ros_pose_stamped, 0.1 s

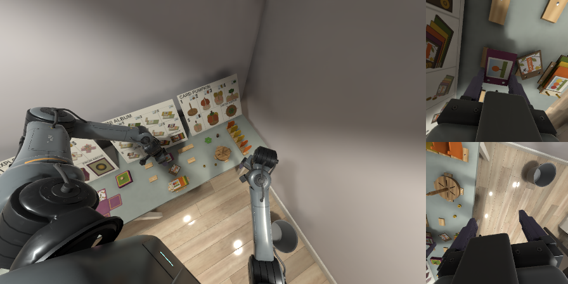R 463 5 226, 0 0 -100, 0 -100 0, 94. L 257 470 51, 0 0 -100, -33 -94 0, 55. Base. Camera 209 38 924, 35 27 -90, 62 -79 0
right_pose: {position: {x: 0.4634, y: 0.0053, z: 0.2264}, orientation: {x: -1.000, y: 0.000, z: 0.000, w: 0.000}}
right_gripper: {position: 0.0940}
left_pose: {position: {x: 0.2569, y: 0.4704, z: 0.0509}, orientation: {x: 0.986, y: -0.168, z: -0.001, w: 0.000}}
left_gripper: {position: 0.0554}
base: {forward: 0.0000, left: 0.0000, turn_left: 0.000}

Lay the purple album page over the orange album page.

right_pose: {position: {x: 0.4633, y: 0.0052, z: 0.2264}, orientation: {x: -1.000, y: 0.000, z: 0.000, w: 0.000}}
left_pose: {position: {x: 0.2367, y: 0.4329, z: 0.0589}, orientation: {x: 0.984, y: -0.176, z: -0.001, w: 0.000}}
left_gripper: {position: 0.0444}
base: {forward: -0.0001, left: 0.0002, turn_left: 0.000}
